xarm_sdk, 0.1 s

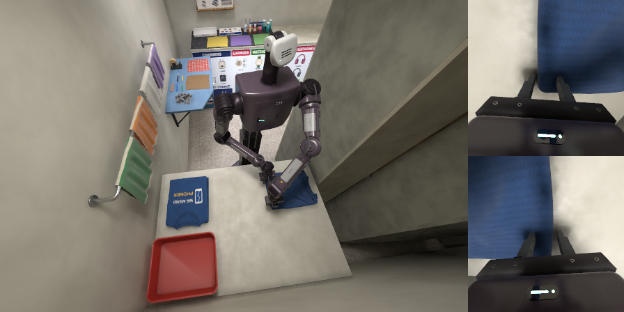R 299 15 35, 8 13 -99, -11 -98 -14, 44. L 467 0 36, 6 13 -99, 11 98 14, 44. Base. Camera 727 -319 1212, -51 10 -85, 23 97 -2
right.set_servo_cartesian([299.4, 15.2, 34.6, -172.1, -3.8, -7.0])
right.set_gripper_position(344)
left.set_servo_cartesian([467.4, -0.2, 35.6, 172.2, 2.6, 173.2])
left.set_gripper_position(341)
base.move(0.0, 0.0, 0.0)

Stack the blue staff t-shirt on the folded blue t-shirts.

right.set_servo_cartesian([299.5, 15.6, 24.2, -172.1, -3.8, -7.0])
left.set_servo_cartesian([467.5, -0.2, 24.7, 172.2, 2.7, 173.2])
base.move(0.0, -0.1, 0.0)
